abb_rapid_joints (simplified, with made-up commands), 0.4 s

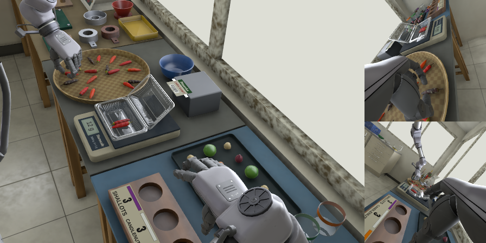R joints -5 25 117 92 -87 -67, 350 -156 887, 0 50 -86, 0 86 50, 96, tips 15 -12 123, 26 105 124, 5 106 125, -16 106 122, -40 102 103. L joints -36 74 91 121 -42 -91, 268 520 773, 1 0 -100, -52 85 -1, 10, tips 16 -28 108, 22 -64 110, 5 -43 74, -11 -40 66, -27 -38 59. Torso joints 468. Base. Camera 108 -492 1432, 39 65 -65, 88 -47 6
T_ROB_R: MoveAbsJ [-4.5,25.3,116.8,91.5,-87.3,-67.4], v10, fine, tool0;
T_ROB_R: g_MoveTo 96.0;
T_ROB_R: Set_thumb [15.0,-12.1,123.1];
T_ROB_R: Set_index [25.9,105.4,124.4];
T_ROB_R: Set_middle [5.0,106.3,125.3];
T_ROB_R: Set_ring [-16.1,106.2,121.7];
T_ROB_R: Set_little [-39.7,102.0,103.2];
T_ROB_L: MoveAbsJ [-36.5,73.7,91.4,121.5,-42.5,-90.7], v10, fine, tool0;
T_ROB_L: g_MoveTo 10.4;
T_ROB_L: Set_thumb [15.7,-28.4,108.1];
T_ROB_L: Set_index [22.4,-64.0,109.7];
T_ROB_L: Set_middle [5.0,-43.4,73.7];
T_ROB_L: Set_ring [-11.3,-40.2,65.9];
T_ROB_L: Set_little [-27.0,-37.6,59.4];
Set_torso [467.9];
Set_base [0.0,0.0,0.0];

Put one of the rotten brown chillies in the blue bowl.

T_ROB_L: MoveAbsJ [-35.5,72.5,90.4,120.0,-43.7,-90.6], v20, fine, tool0;
T_ROB_L: g_MoveTo 9.9;
T_ROB_L: Set_thumb [15.8,-28.4,108.1];
T_ROB_L: Set_index [22.2,-63.3,109.7];
T_ROB_L: Set_middle [5.0,-43.4,73.3];
T_ROB_L: Set_ring [-11.3,-40.2,66.0];
T_ROB_L: Set_little [-27.3,-37.5,58.8];
Set_base [0.1,0.2,0.0];
